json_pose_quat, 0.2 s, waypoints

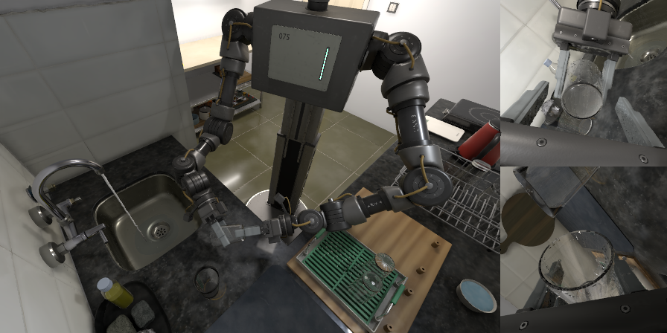R 615 5 981, 41 82 -40, -56 -13 -82, 59. L 579 35 999, 52 -83 -22, -54 -12 -83, 90. Base. Camera 876 198 1637, -63 -31 -72, -46 89 3
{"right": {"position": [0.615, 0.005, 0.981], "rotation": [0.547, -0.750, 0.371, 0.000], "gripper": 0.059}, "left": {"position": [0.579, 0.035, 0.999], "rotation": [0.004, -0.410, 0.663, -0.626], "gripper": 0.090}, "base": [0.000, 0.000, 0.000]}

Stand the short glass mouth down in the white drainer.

{"right": {"position": [0.611, 0.012, 0.984], "rotation": [0.547, -0.750, 0.372, 0.000], "gripper": 0.050}, "left": {"position": [0.580, 0.035, 0.999], "gripper": 0.050}, "base": [0.000, 0.000, -0.001]}
